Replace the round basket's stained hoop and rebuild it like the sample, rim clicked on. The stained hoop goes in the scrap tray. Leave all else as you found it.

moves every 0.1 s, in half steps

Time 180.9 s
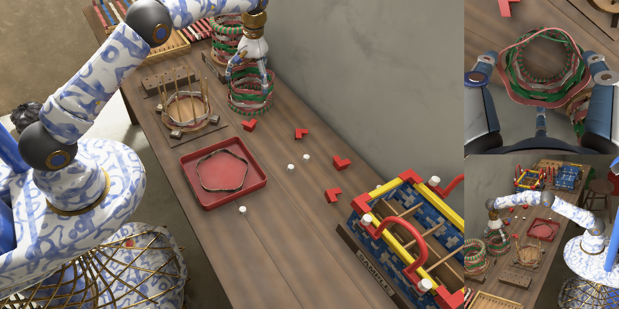C551 R508666465499600499452501588138t500420646i567537647m434536647e450590410

R497462500
R493434498500504500500
R488416495500508500500
R470428487500520500500
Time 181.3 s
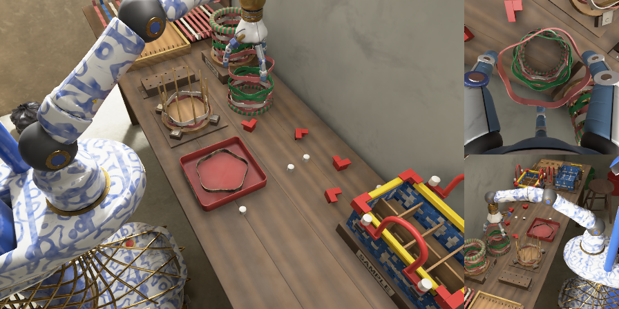C551 R506652464500600499457501590138t500420647i567537647m434536647e448586408

R452450479500532500500
R445472477500536500500e449438479
R445490477500536500500e450448483
R445498477500538503500
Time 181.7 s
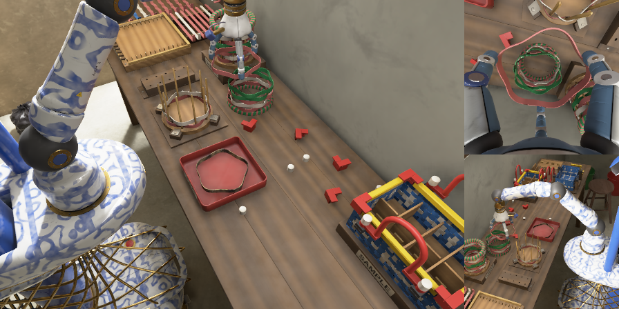C551 R494647459500600499483501599138t500420647i567537647m434536647e437572403

R446498476500538503500
R445498477499536501500
R443500479500536500500
R445500477500536500500
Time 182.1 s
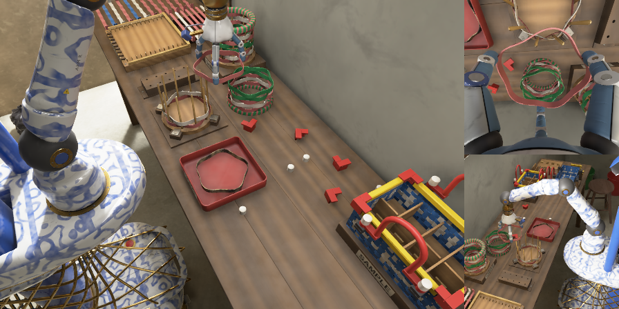C551 R481647454500600500512500599138t500420647i567537647m434536647e427564398

R445498477499538501500
R445498477499538501500
R445500477499536501500t500518504i471485504
R445500477499536501500
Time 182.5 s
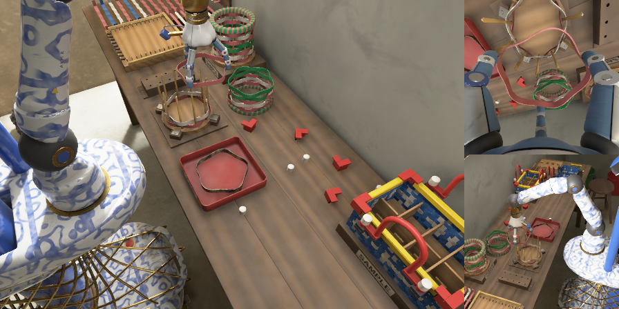C551 R469647449500600499540501592138t500420647i567537647m434536647e418558392

R446500479500536500500
R446498479501536501500
R449498479500534503500
R458500484499528501500
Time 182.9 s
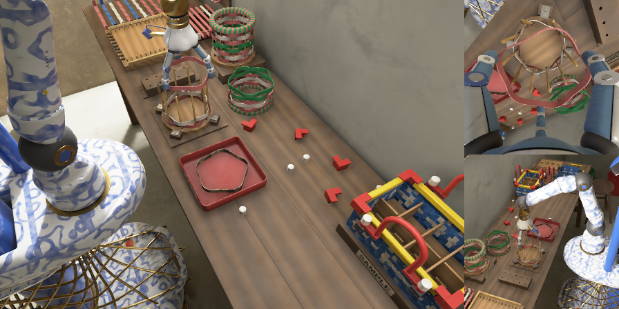C551 R457646444500600499563501578138t500420647i567537647m434536647e411553386

R471500489500520500500
R486500494
R496500498499502501500
hold
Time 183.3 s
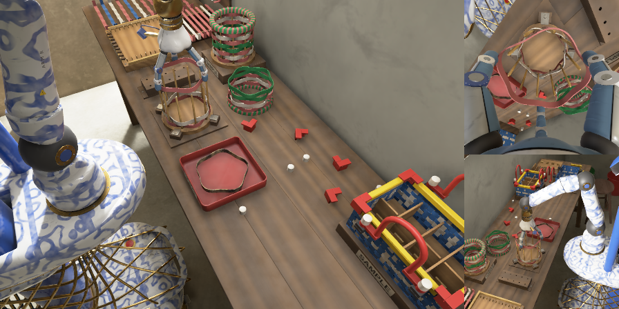C551 R454647443500600499568501573138t500420647i567537647m434536647e408552383

hold
R501508499t500521504i469483504m531485503
R501516501500498503500t500522505i467482504m533484503
R501516501m534484503
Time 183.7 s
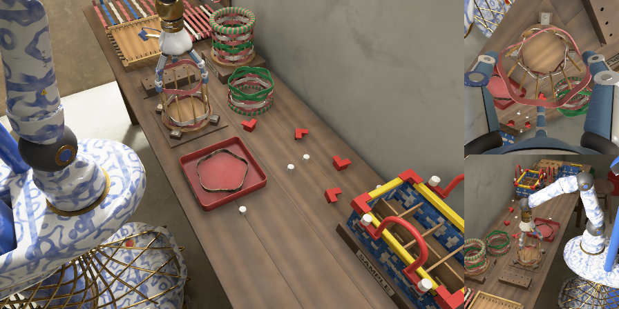C551 R455649443498600499567502574138t500421647i567537647m434536647e409553385

R500514500i466481504
R499514499
R500516500
R500518500
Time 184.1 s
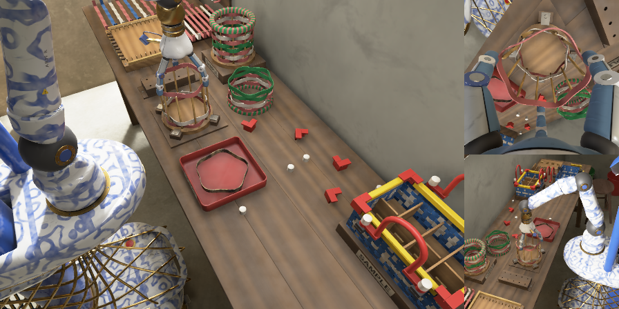C551 R455652443498600499567502574138t500421647i567537647m434536647e410553386

R500518500
R500518500
R500516500
R500510500
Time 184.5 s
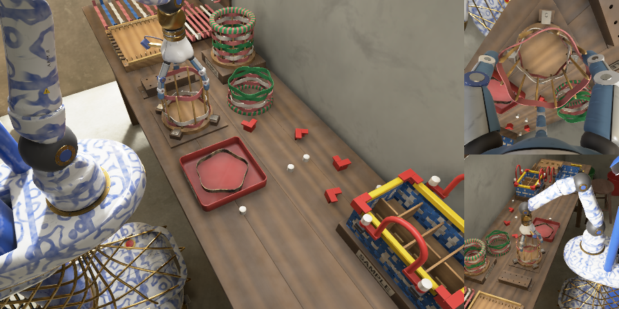C551 R455655443499600498567502574138t500421647i567537647m434536647e411554387

hold
hold
hold
R499502501503500500500t500517504i475486504m525488504
Rt500506502i492495503m508496503
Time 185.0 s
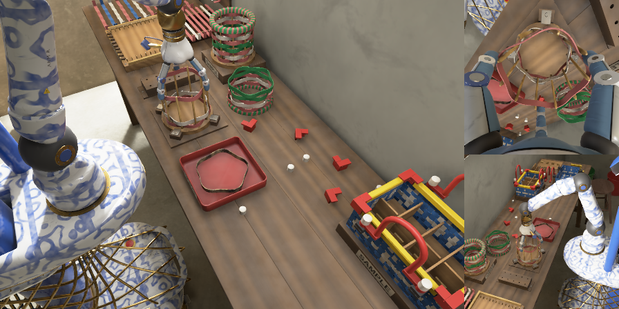C551 R455655443499600498567502574138t500420647i567537647m434536647e411554387

Rt500499500i501500500m499500500
R500502500t500499500i501501500m499501500
R503502500501498499500t500498500i501501500m499501500
R507502499500494497500t500498500i501501500m499501500
R510500499500492497500t500495499i504503499m495504499
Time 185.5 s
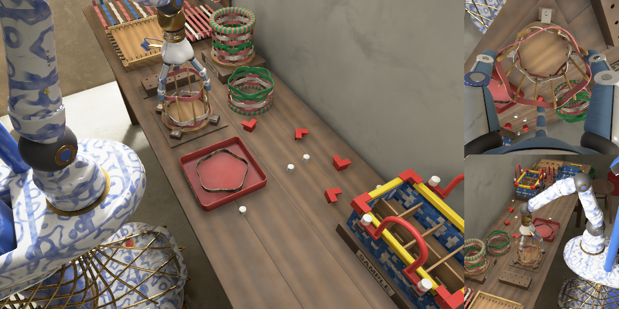C551 R455656443500600498565501576142t500417646i570539646m432538647e411554387

R511500498500492497500t500490494i510507495m490507495
R510500499499492496500t500483488i514510489m487509491
R507500499497492497500t500490492i510507492m489507492
R504500499t500496496i505504495
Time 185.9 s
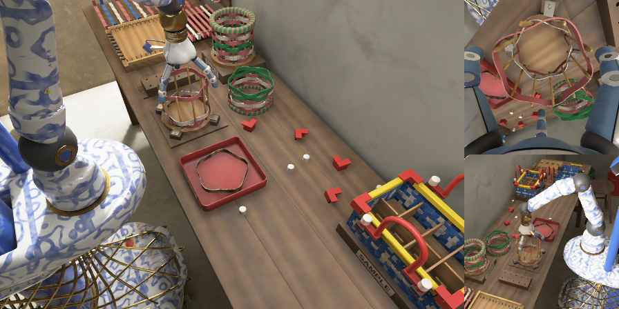C551 R457656443502600498561500580142t500402637i582547639m420545640e411554388

Rt500502501
R500500500m499501499
hold
Rt500504503i498499502m503499502
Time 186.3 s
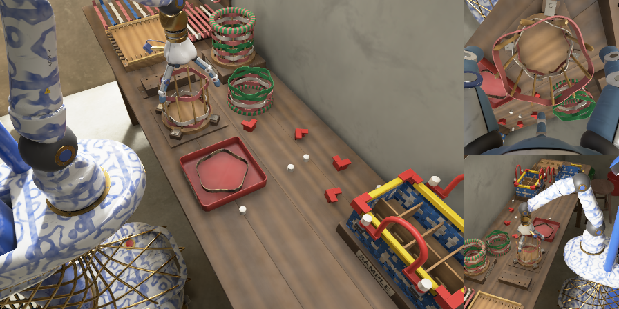C551 R458656443503600498560500580142t500404638i583548638m417547638e411554388

R500500500500500494500t500509507i493496506m507496506
R500500500499500493500t500512508i490494508m510495508
Rt500512506i489493507m510494507
R500498500500500497500t500511503i488493504m512493504
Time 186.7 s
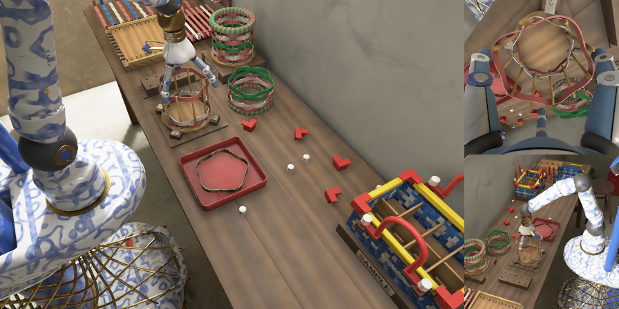C551 R458656443506600497560499580142t500415645i575543644m425543645e411554387

Rt500502500i491495502m513493502
Rt500495497i501500499
Ri504501499m510494500
Rm510494500
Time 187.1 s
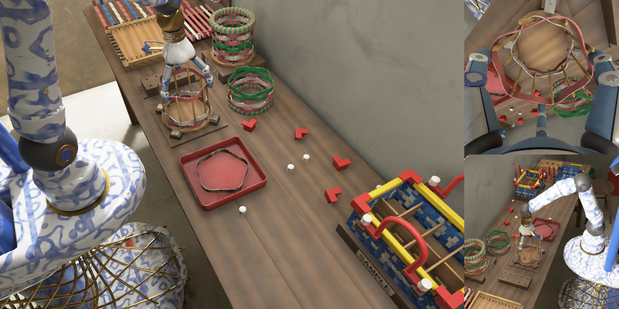C551 R458656443507600497560498580142t500413644i573542644m438536647e410554387

R500500500i504502499m510494500
Ri502501499m505497500
Rt500523508i483490507m517490502
Rt500539509i462478509m535479497
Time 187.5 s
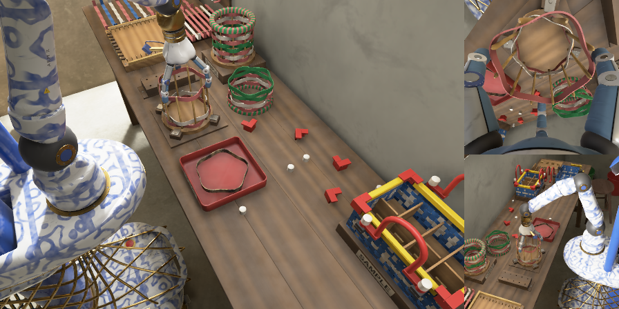C551 R458656443507600497560498580142t500412643i577544643m445532646e410554387

Rt500550506i446469505m549471488
Rt500546504i447468504m550470487
Rt500544504i447467504
Rm550471487
Ri448466504m551471487
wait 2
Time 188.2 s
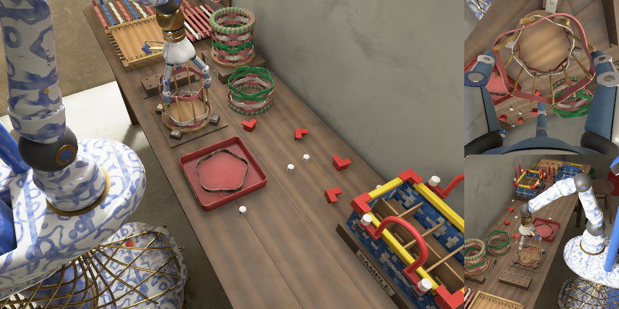C551 R458656442507600496560499580136t500420646i573545644m446532647e410554387

R501502499504500504500
R502502496505500509500
R502506496t500542504m552472487
R499512499
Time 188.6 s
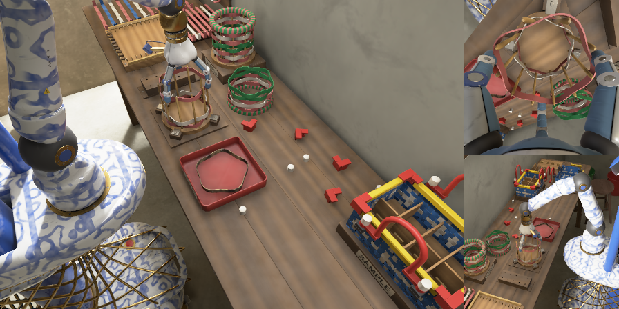C551 R458656442503600498560500580136t500420646i573545644m446532647e411554387

R497520500
R500522500
R499518501503502503500
hold
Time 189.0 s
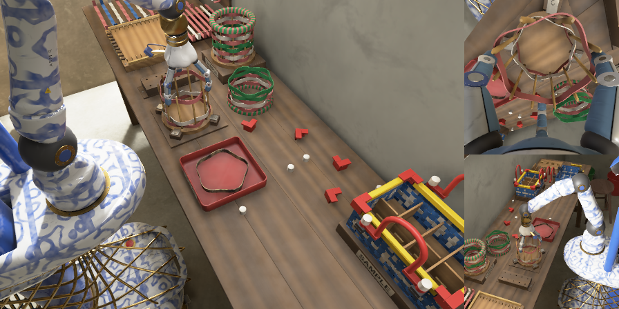C551 R458658442504600497560500580136t500420646i573545644m446532647e412554389

Ri447466504m552474487
hold
R499508499t500544503i442463502m555473484
R499510499t500545503i440462501m557472483
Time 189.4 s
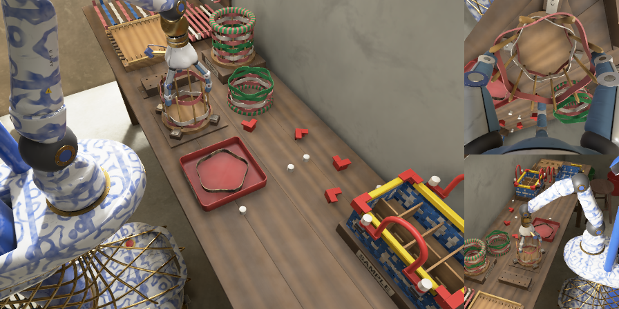C551 R458659442503600498560500580136t500420646i573545644m446532647e412555388

R499516499i441462501m558472482
R499522499
R497526500i440462501
R499526499
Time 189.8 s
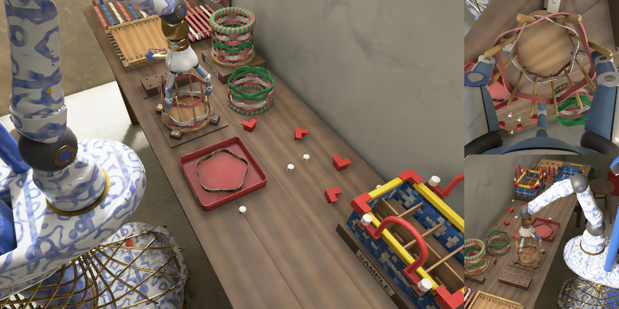C551 R458662442503600497560500580136t500421646i573545644m447532647e413555390

R497530500
R499530501
R497526500m558473482
R500518500
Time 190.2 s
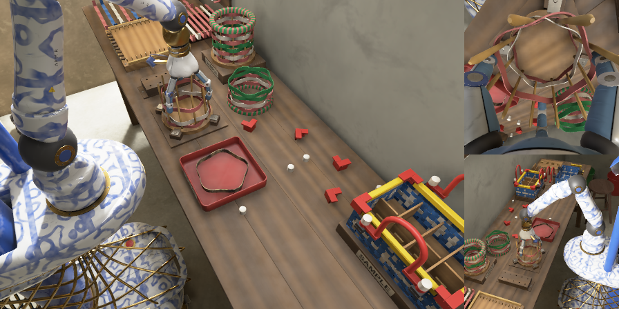C551 R458666442503600497560501580136t500421646i574545644m447532647e414556392

hold
R497506500503500500500
hold
Rt499544503i438463501m559474482
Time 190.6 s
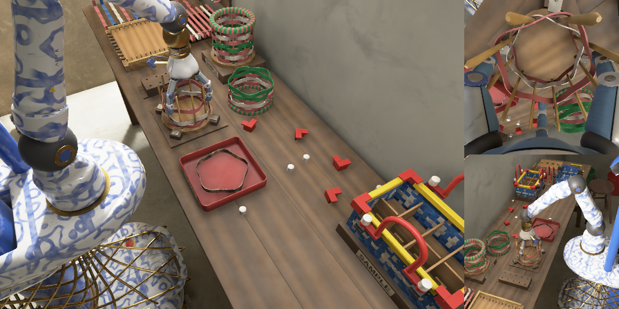C551 R458667441503600497560500580136t500421646i574545644m447532647e414556392

R499506501
R499512501
R500518503504502502500
R500526503
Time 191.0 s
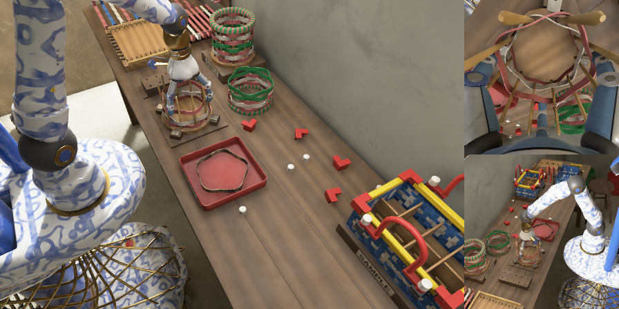C551 R458669442503600497560500580136t500421646i574545644m447532647e415557393

R499530501
R497532500t499543503i437462501m559475482
R497532500
R500530500506500503500
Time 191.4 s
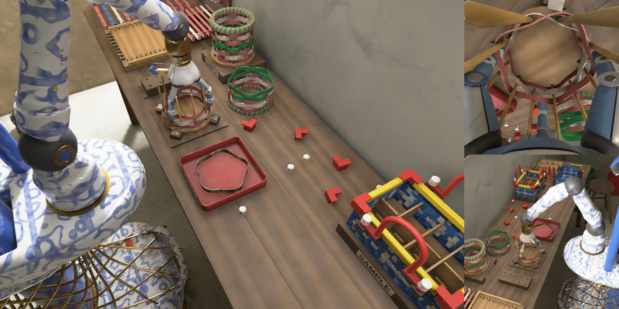C551 R458674442503600497560500580136t500421646i574545643m448533647e416558395

R500526500507500505500t499542503m560474481
R499518501
Rt500549502i441464502m552468484
hold
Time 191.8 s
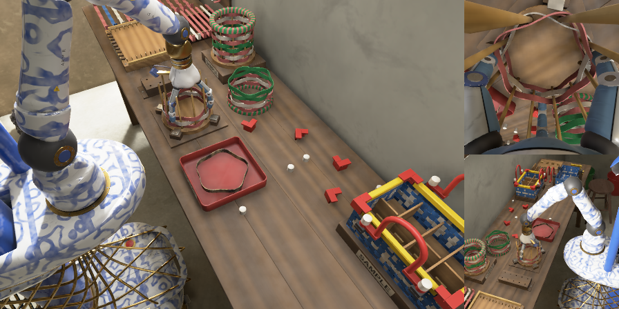C551 R458675442503600498559500580135t500421646i574545644m447532647e417559396

hold
hold
hold
hold
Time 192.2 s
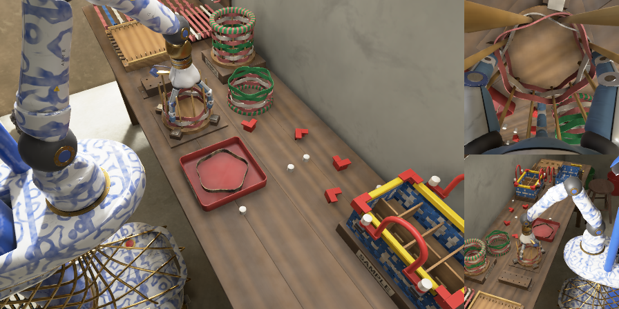C551 R458675442503600498559500581135t500421646i573545644m447531647e417559396

Ri442462502m554471484
hold
R500508500
R500506500t500535504i459473507m540478493
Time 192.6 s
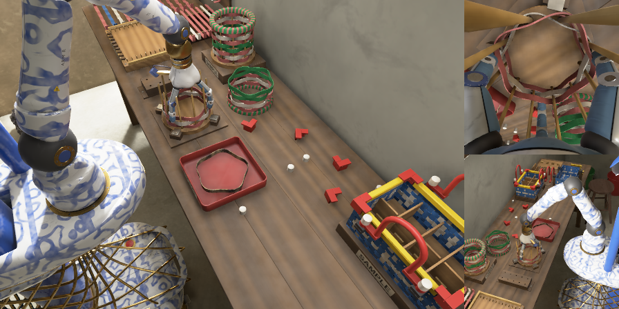C551 R458675442502600498559500580135t500421646i573545644m447531647e417559396

Rt500510503i488493505m512493501
Rt500499500i500501500m499500500
Rt500499500i501501499m499500500
R500502500503502503500t500499500i501501499m499501500
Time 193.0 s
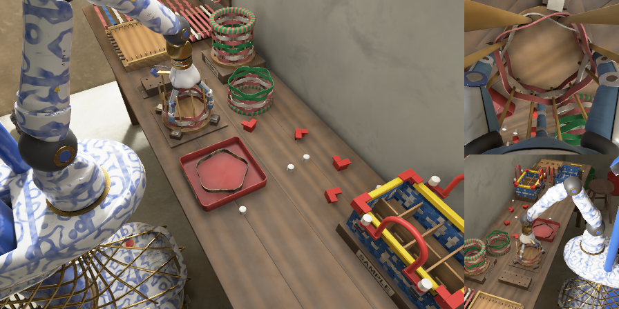C551 R458676442502600499560500580141t500418646i576547642m444532647e418559396

R500484500t500499501i501500499m499501501
R500462500t500496499i505502496m493505500
R499434499t500491496i512505492m482510498
R499414499t500487492i517507489m476514491
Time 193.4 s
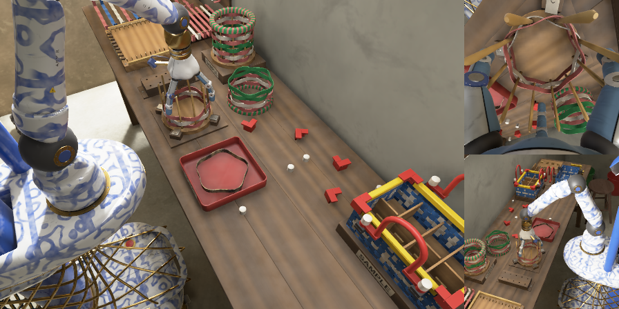C551 R458665442501600500560499580142t500412644i583550638m433539647e415556391

R499404499m480511491
R500406500i506502495
R500426500497500503500i500499500
R500454500498500504500t500500499i497498501
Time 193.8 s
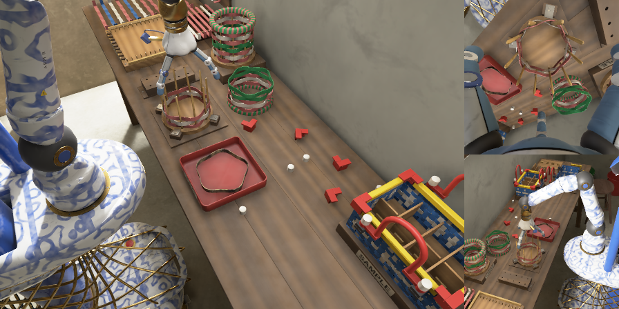C551 R458648442501600500560500580142t500403638i592553632m418547639e410553384

R503478500i496498502m499501499
R501494499499500501500i496497503
Ri497498502
Ri496498503
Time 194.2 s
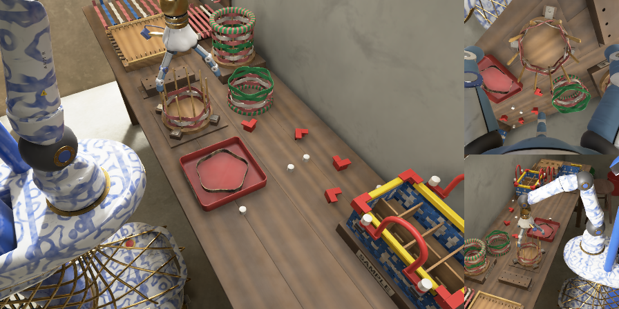C551 R458645442499600499560501580142t500404637i587550635m417548638e410553384

Ri496498503
hold
hold
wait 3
R498500507t500502501i498499501m503498502
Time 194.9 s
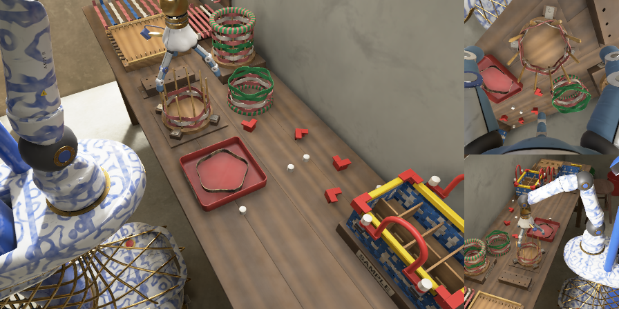C551 R458645442499600499560501580142t500404637i583548637m417548638e410553384

R498502515t500507505i494496505m508496506
R499502517t500511507i491495507m510494507
R498502515t500510507i491495507m510494507
R498500515t500509505i491495506m510494504
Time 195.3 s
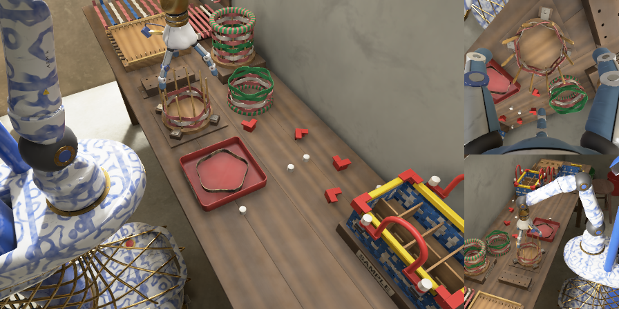C551 R458646445499600499560501580142t500413644i576544643m426543644e411553386

R499500517t500508503i490494504m509494503
R499502517t500507501i490494502m509495501
R496502517t500506500i490494500m510494500
R496502517t500505500i490494500m510494500
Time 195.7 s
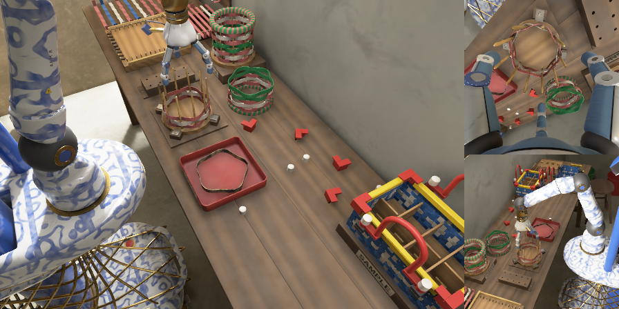C551 R457646449499600499560501580133t500423647i564537647m437536647e412554388

R498502515t500506500i490494500m510494500
R499500517t500510500i489494500m510494500
R499500517t500510500i490494500m510494500
R498502515t500509500i490494500m510494500
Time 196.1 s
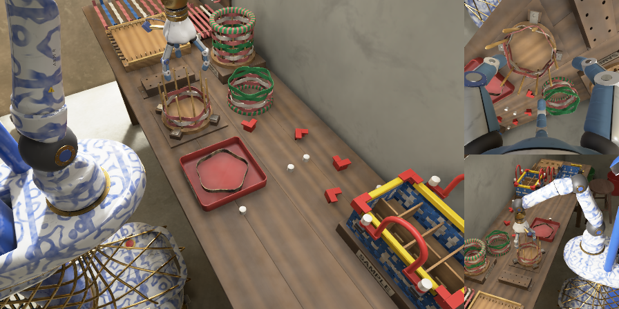C551 R457646452499600499560501580111t500431647i554531647m448530647e413555391

R498502515t500508500i490494500m510494500
R498500515t500508500i490494500m510494500
R498502515t500509500i490494500m510494500
R499502517t500510500i490494500m510494500
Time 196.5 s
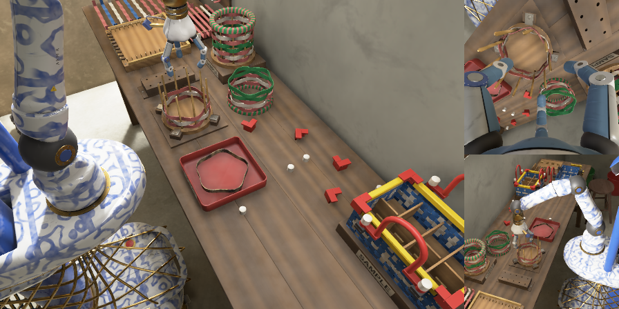C551 R456647456499600499560501580084t500443647i541523647m461522647e414557393

R499502517t500510500i490494500m511494500
R498500515t500509500i489494500m511494500
R498500515t500511500i489494500m511494500
Rt500512500i489494500m511494500
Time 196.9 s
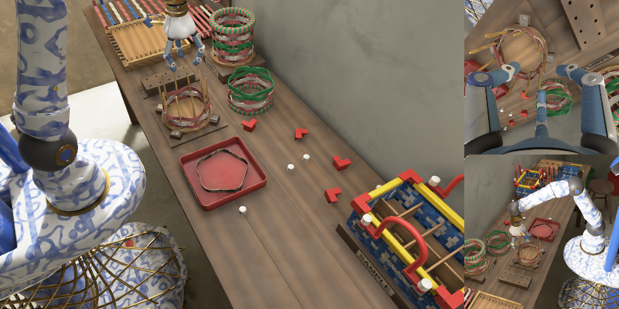C551 R456647460499600499560501580058t500455647i529517647m473516647e414558396

Rt500512500i489494500m511494500
Rt500512500i489494500m511494500
Rt500512500i490494500m505497500
R500500500t500513500i495497500m505497500
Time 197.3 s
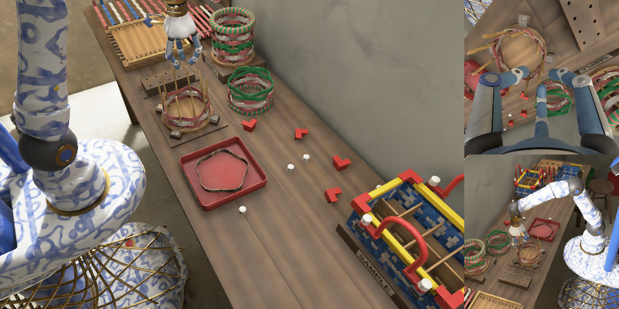C551 R456647460499600499560501580030t500470647i517510647m484509647e415558396

Rt500513500i496497500m503498500
Rt500510499i499499499m502499499
Rt500508496i487492493m513492493
Rt500502500i499500500m501499500
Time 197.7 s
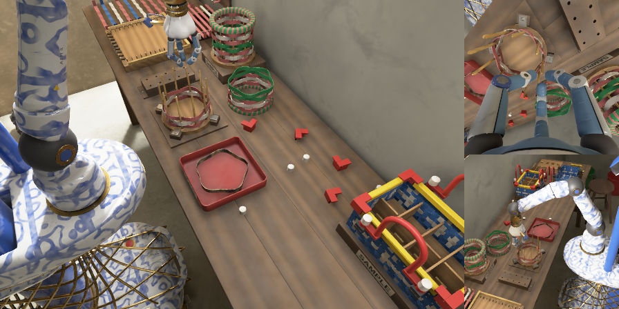C551 R456647460499600499560501580014t500483646i512507646m488507646e415558396

Rt500503499i496498498m504498498
Rt500512495i488493492m512493492
Rt500501501i499499502m501499502
Rt500500502i501501503m499501503
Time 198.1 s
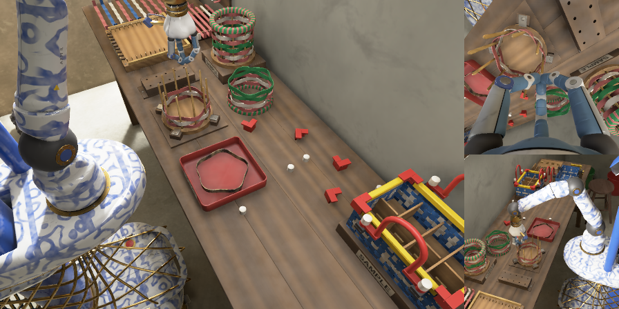C551 R456647460499600499560501580000t500490643i506502643m494502643e415558396

Rt500499503i501502503m499502503
Rt500503501i497499501m503499501
Rt500504500
Rt500505500i496498500m504498500
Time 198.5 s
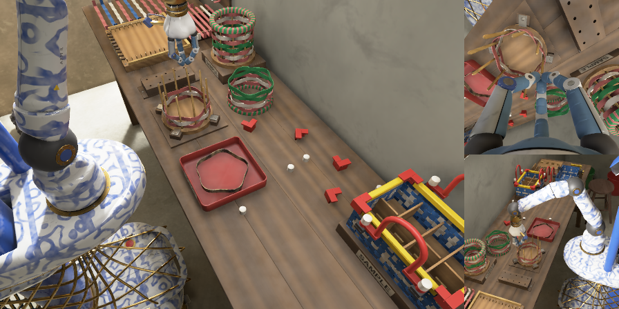C551 R456647460499600499560501580002t500490646i507504647m493504647e415558396

Rt500505500
Rt500505500
Rt500503498i495498497m505497497
Rt500504497i492496496m508496496
hold
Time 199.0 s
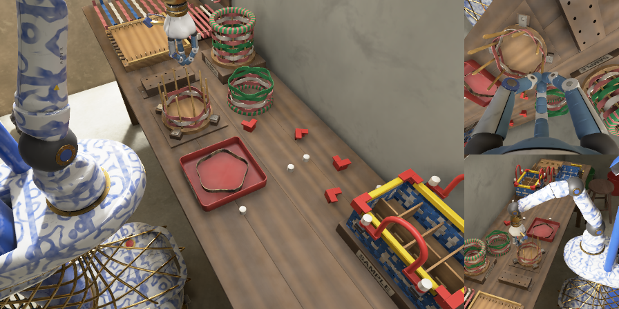C551 R456647460499600499560501580000t500492647i506504647m494503647e415558396

hold
R500510500
R500520500
R500520500e497502508
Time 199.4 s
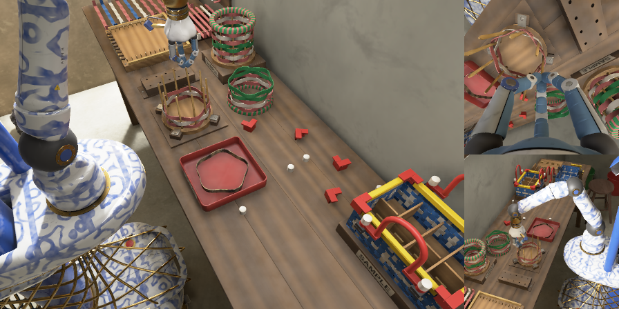C551 R456650460499600499560501580000t500492647i506503647m494503648e415558396

R500514500t500505498i494496496m506496496
R501508501
R506504503
R507502505
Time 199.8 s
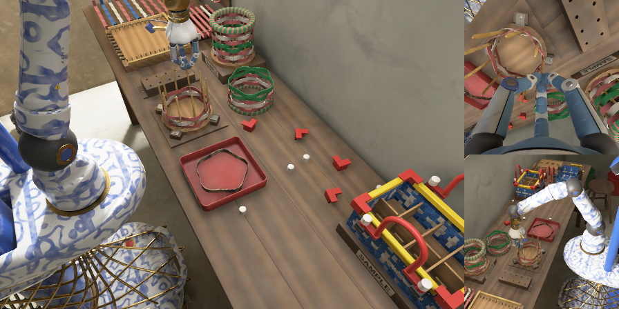C551 R457652461499600499560501580000t500493646i504502646m496502646e415559398

R504504504t500504498i496496497m504496497
R503508503t500505498i494496496m506496496
R501512501i493496496m507496496
R500516500
